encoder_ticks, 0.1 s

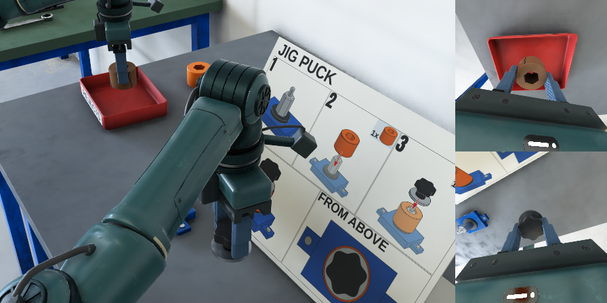R joints 110 27 -87 80 -74 105 -142, 499 -124 998, 0 0 -100, 30 -96 0, 41. L joints 143 89 -123 107 -83 108 -156, 347 464 928, 1 0 -100, 8 -100 0, 55. Torso joints 250. Base. Camera 416 -657 1520, 11 80 -59, 99 -13 2
3301,2353,1057,2953,1203,3238,433,41,3675,3061,651,3269,1103,3282,273,55,250,0,0,2048

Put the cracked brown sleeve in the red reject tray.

3301,2353,1057,2953,1203,3238,433,32,3650,3082,642,3298,1084,3254,281,47,251,0,0,2048
